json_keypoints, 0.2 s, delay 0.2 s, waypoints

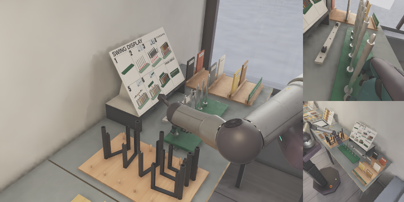R 472 -168 46, 31 -23 -92, -59 -80 1, 21, tips 15 22 124, 15 72 125, 7 43 74, -10 41 66, -21 39 59. Base. Camera 393 773 773, 17 -83 -53, -98 -21 1
{"arm": {"points": [435.1, -140.4, 157.3, 483.9, -151.7, 46.4, 459.6, -184.6, 46.6], "thumb": [14.7, 21.6, 124.2], "index": [15.3, 71.8, 125.0], "middle": [6.6, 43.3, 74.1], "ring": [-10.0, 40.7, 65.5], "little": [-21.5, 39.4, 59.3]}, "base": [0.0, 0.0, 0.000]}

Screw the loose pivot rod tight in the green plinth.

{"arm": {"points": [435.7, -142.0, 153.4, 485.2, -152.2, 42.5, 460.6, -186.0, 42.6], "thumb": [14.7, 21.3, 124.2], "index": [15.5, 72.5, 125.0], "middle": [6.6, 43.4, 74.3], "little": [-20.9, 38.6, 58.7]}, "base": [-0.1, 0.0, 0.001]}
